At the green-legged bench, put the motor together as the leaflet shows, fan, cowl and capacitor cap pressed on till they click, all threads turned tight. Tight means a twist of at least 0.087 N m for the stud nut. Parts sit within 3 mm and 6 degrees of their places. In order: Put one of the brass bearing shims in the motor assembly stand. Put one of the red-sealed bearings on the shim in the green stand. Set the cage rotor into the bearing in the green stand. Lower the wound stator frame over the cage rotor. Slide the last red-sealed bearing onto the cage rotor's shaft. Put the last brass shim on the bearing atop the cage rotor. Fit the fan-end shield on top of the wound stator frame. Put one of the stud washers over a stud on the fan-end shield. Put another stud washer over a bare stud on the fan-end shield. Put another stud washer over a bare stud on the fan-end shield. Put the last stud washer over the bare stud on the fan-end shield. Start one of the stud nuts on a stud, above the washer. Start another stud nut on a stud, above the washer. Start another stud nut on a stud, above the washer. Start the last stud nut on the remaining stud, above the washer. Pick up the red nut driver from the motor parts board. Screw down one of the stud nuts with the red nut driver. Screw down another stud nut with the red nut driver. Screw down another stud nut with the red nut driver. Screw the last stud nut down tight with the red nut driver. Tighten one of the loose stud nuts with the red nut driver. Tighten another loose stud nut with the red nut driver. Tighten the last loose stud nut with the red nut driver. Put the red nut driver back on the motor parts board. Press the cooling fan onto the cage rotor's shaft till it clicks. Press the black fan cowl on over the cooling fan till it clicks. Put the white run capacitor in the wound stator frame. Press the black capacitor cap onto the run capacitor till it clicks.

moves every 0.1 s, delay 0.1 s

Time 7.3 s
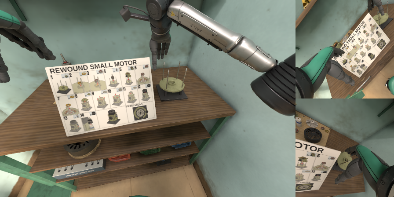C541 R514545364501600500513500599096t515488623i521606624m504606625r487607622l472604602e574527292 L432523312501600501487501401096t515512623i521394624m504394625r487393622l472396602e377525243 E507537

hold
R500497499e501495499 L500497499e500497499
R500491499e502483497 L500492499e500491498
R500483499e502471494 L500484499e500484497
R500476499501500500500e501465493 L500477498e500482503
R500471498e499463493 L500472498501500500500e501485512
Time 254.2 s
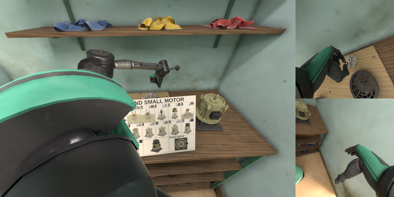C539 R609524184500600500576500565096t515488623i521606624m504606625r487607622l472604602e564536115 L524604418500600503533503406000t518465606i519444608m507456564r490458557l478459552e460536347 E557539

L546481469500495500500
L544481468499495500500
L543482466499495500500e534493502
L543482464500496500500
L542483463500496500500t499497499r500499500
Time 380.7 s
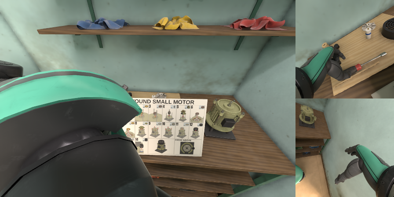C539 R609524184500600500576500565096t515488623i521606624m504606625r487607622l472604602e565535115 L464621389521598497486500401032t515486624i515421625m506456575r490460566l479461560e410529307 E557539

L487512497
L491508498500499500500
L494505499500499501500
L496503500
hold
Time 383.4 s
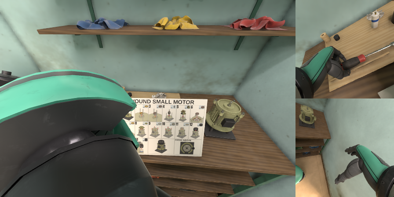C539 R609524184500600500576500565096t515488623i521606624m504606625r487607622l472604602e565535116 L458635388521598498490501400020t515478624i515430625m506456575r490460566l479461560e410538306 E557539

Lt500496500i500505500
Lt500498499i500503499m500500499l500500499
Lt501493498i501508498m500500498r500500498l500500498
Lt501488497i502512496m500500497r500500497l501500497
Lt501487497i502512497m500500497
Lt501487497i502512497m500500497r500500497l501499497
Lm500500497r500500497
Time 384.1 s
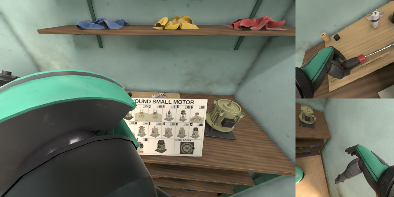C539 R609524184500600500576500565096t515488623i521606624m504606625r487607622l472604602e565535115 L458635388521598498490500400016t515476624i516434625m506456572r490460564l479461558e410538306 E557539

Lm500500497l500500498
Li501512497m500500497r500500497l500500498
L500498500500500501500t501489498i501510498m500500497l500500498
L501494500t501491498i501509498m500500497r500500497l500499498
L502489500500500502500i501508498m500500497r500499497l500499498
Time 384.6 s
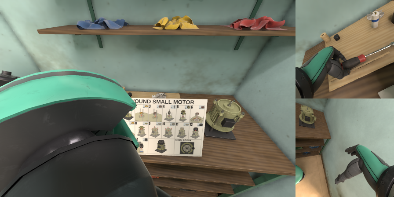C539 R609524184500600500576500565096t515488623i521606624m504606625r487607622l472604602e565535115 L458635388521598498490500400016t515476624i516433625m506456568r490460560l479460555e410538306 E557539

L502485499500500502500t501492499i501508498m500500497l500499498
L503482499500500502500t500493499i500507498m500499498
L505478499500500502500r499499499l500499499e498493495
L508475499500500502500i500506499r499498500
L510473499500500502500t501493499i501506499
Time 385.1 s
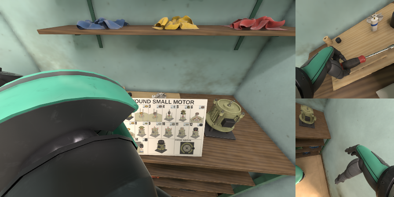C539 R609524184500600500576500565096t515488623i521606624m504606625r487607622l472604602e565535115 L459627388517598499491500400017t515476624i515433625m506455564r490459557l478459552e409534304 E557539

L512472499500500503500m500500501l500500501
L514470499500500503500
L517470498500500503500
L519471498500500503500
L521473498r500501500
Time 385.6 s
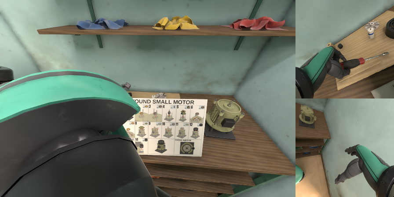C539 R609524184500600500576500565096t515488623i521606624m504606625r487607622l472604602e565535115 L464614387513599499491500400017t515476624i515433625m506455564r490457557l478458552e408530303 E557539

L523474498500500502500e502501505
L525476498500500503500
L527477497500501503500
L528479497500501503500
L529481497500500503500
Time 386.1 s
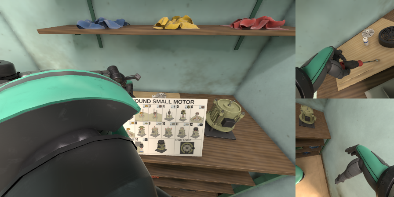C539 R609523184500600500576500565096t515488623i521606624m504606625r487607622l472604602e565535116 L477599386508600499491500400017t515476624i515433625m506455564r490458558l478458552e410529306 E557539

L529484497500500503500
L529488497501500503500
L528491498
L527494497500500502500
L525496498500500502500
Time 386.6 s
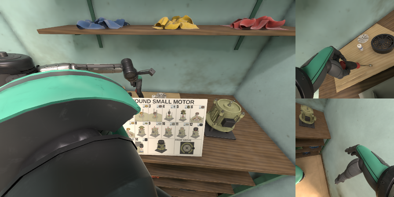C539 R609524184500600500576500565096t515488623i521606624m504606625r487607622l472604602e565535116 L492592385503600500491500400017t515476624i515433625m506455564r490458558l478458552e415529316 E557539

L524499498500500502500
L522500498500500502500
L521500498
L519501498
L518502499
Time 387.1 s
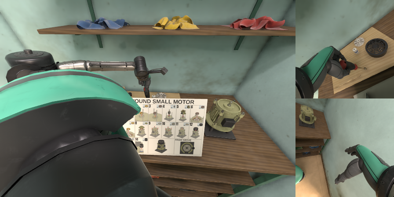C539 R609524184500600500576500565096t515488623i521606624m504606625r487607622l472604602e565535116 L504590384500600500491500400017t514476624i515433625m506455564r490458558l478458552e422531326 E557539

L515503499
L514503499
L510503499
hold
hold
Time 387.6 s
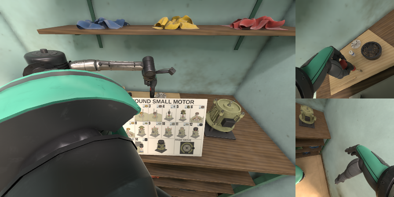C539 R609524184500600500576500565096t515488623i521606624m504606625r487607622l472604602e565535116 L511590383500600500491500400017t515476624i515433625m506455564r490458558l478458552e428532331 E557539

hold
Lt501490498i501509498m500501502r500500501l501501501
Lt502479494i503521494
Lt504466487i506533486m500500501
Lt505463484i507536483m500499499r500499499l500500499
Lt505462484i507537483m500499498r500499498
Lm500499498l500499498
Li507537482
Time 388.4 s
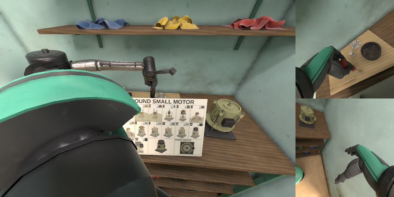C539 R609524184500600500576500565096t515488623i521606624m504606625r487607622l472604602e565535116 L512590383500600500491500400014t515474624i515433625m507455565r490457558l478459552e428532331 E557539

Lm500500499r500500499
L499501500
L499496501
L501488501
L505478503
L512471503
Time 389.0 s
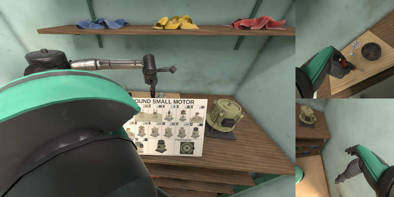C539 R609524184500600500576500565096t515488623i521606624m504606625r487607622l472604602e565535115 L512587383500600500491500400014t515474624i516434625m507455563r490457556l478458551e428532331 E557539

L526469506502499500500
L540470508503499500500
L550473508503499499500
L553474506503499499500
Re500500499 L554475503503499499500e551498522
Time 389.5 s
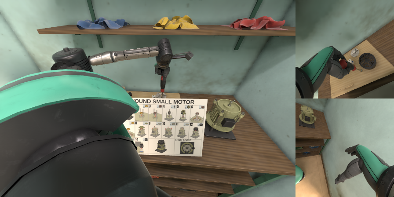C539 R609524184500600500576500565096t515488623i521606624m504606625r487607622l472604602e565535116 L527573386501600503492503400014t515474624i516434625m507455563r490457556l478458551e441533340 E557539

L554476499503498499500e552496519
L554475495504498498500e552493515
L553477491504499498500
L553476488504499498500
L552476486503499499500
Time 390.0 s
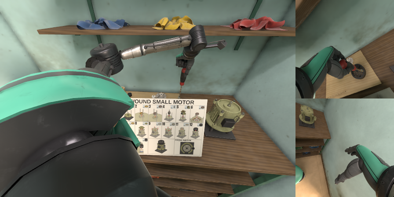C539 R609524184500600500576500565096t515488623i521606624m504606625r487607622l472604602e565536116 L557560384503600508495508400014t515474624i516434625m507455563r490457556l478458551e467532349 E557539

L552477482503498499500
L550477479504499499500
L548478476504499499500e550487489
L546478475503499498500e546487486
L541480475503499498500e543487484
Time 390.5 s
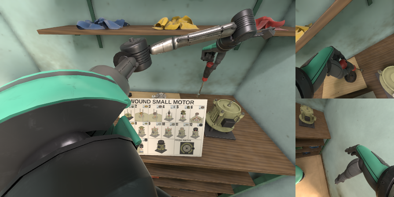C539 R609524184500600500576500565096t515488623i521606624m504606625r487607622l472604602e565536116 L583549375504599513497513401014t515474624i516434625m507455563r490457556l478458551e494527347 E557539

L535484476e536490484
L529487479502499499500e531491484
L524490482502499499500
L518494486
L513496489
